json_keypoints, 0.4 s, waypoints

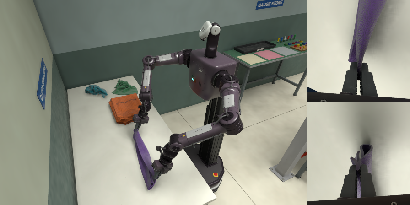R 575 -77 904, 41 0 -91, -91 1 -41, 5. L 596 345 902, 42 0 -91, -91 0 -42, 5. Base. Camera 831 936 1921, -30 -74 -60, -92 39 -3
{"right": {"points": [524.8, -76.6, 1013.7, 585.9, -76.7, 909.6, 563.1, -76.5, 899.3]}, "left": {"points": [545.9, 345.2, 1010.8, 584.9, 344.9, 896.7, 607.3, 344.9, 906.9]}, "base": [0.0, 0.0, 0.000]}

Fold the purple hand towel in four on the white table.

{"right": {"points": [522.5, -75.5, 1022.2, 583.0, -75.8, 917.9, 561.9, -75.6, 908.2]}, "left": {"points": [544.4, 344.8, 1019.5, 584.4, 344.4, 905.8, 605.1, 344.4, 915.3]}, "base": [0.4, -0.3, 0.000]}
